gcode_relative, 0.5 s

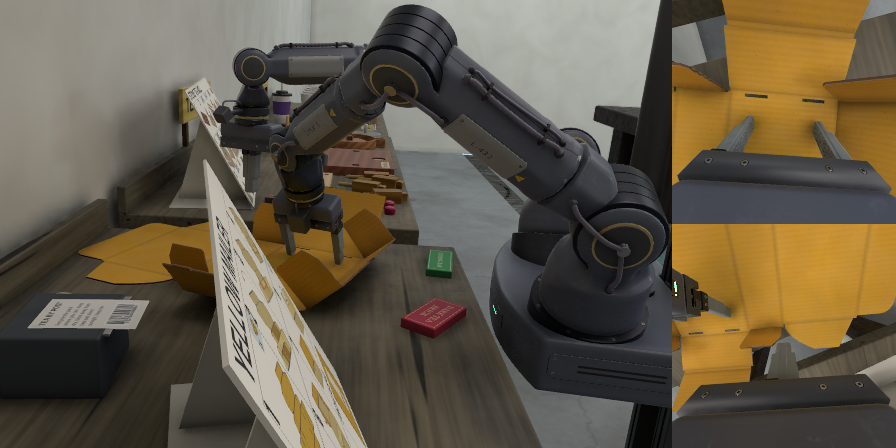R 644 -103 109, -1 0 -100, 98 -22 -1, 0. L 498 -19 18, -8 -37 -93, -98 21 0, 85. Base. Camera 284 1014 394, 16 -94 -29, -98 -18 5

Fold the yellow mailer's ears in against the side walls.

T1 G91 G1 X-3.1 Y0.9 Z-50.1
T2 G91 G1 X0.0 Y0.0 Z0.0 A0.0 B0.0 C0.0 S85.2
